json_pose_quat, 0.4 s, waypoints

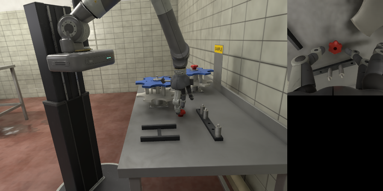R 504 213 52, 0 0 -100, -3 100 0, 62, tips 0 -44 176, 30 123 158, 0 41 178, -30 123 159. Base. Camera 775 -623 401, -48 82 -30, 87 48 -7
{"arm": {"position": [0.504, 0.213, 0.052], "rotation": [0.002, -0.013, 1.000, 0.000], "gripper": 0.062, "thumb": [0.000, -0.044, 0.176], "index": [0.030, 0.123, 0.158], "middle": [0.000, 0.041, 0.178], "ring": [-0.030, 0.123, 0.159]}, "base": [0.000, 0.000, 0.000]}

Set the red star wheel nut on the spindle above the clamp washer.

{"arm": {"position": [0.505, 0.214, 0.031], "gripper": 0.047, "thumb": [0.000, -0.035, 0.175], "index": [0.030, 0.124, 0.157], "middle": [0.000, 0.031, 0.177], "ring": [-0.030, 0.125, 0.157]}}
